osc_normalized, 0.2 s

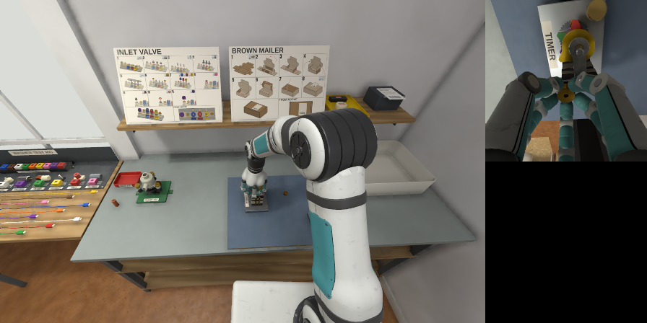R 548 150 147, -1 0 -100, -82 -57 0, 21, tips 0 -19 147, 17 -6 147, 10 15 147, -10 15 148, -17 -5 148. Base. Camera 24 190 857, 71 1 -71, 2 -100 0

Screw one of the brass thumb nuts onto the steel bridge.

[0.000, 0.000, 0.000, 0.000, -0.012, 0.605, 0.66, 0.000, -0.029, -0.003, 0.028, -0.012, -0.003, 0.022, 0.025, -0.003, -0.014, 0.027, -0.002, -0.037, -0.011, -0.003, 0.000, 0.000, 0.000]
